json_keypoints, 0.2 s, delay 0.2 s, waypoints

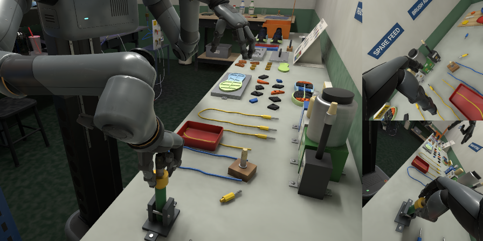R 563 -226 134, -1 -1 -100, -19 98 0, 27, tips 17 25 123, 25 67 125, 6 68 124, -14 42 57. L 470 185 305, 0 0 -100, -100 0 0, 96, tips 17 13 122, 29 -106 123, 6 -107 125, -13 -41 67. Base. Camera 881 -530 487, -57 68 -46, 76 65 0
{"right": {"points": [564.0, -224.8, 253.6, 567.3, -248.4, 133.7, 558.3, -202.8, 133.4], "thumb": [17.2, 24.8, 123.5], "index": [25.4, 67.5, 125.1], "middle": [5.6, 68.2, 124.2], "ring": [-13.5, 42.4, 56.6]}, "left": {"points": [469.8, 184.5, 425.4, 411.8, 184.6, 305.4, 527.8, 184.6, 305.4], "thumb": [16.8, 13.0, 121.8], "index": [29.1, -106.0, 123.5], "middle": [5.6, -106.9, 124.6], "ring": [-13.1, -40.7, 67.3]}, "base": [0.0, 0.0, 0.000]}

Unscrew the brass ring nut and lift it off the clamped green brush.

{"right": {"points": [566.0, -225.3, 254.6, 579.4, -234.3, 134.6, 551.1, -219.6, 134.6], "thumb": [21.2, 60.6, 109.4], "index": [23.4, 47.7, 118.8], "middle": [5.6, 50.7, 117.3], "ring": [-13.4, 42.6, 56.3]}, "left": {"points": [470.1, 184.6, 424.9, 412.0, 184.6, 304.9, 528.0, 184.6, 304.8], "thumb": [16.8, 12.7, 122.0], "ring": [-12.6, -39.8, 67.6]}, "base": [0.0, 0.0, 0.001]}
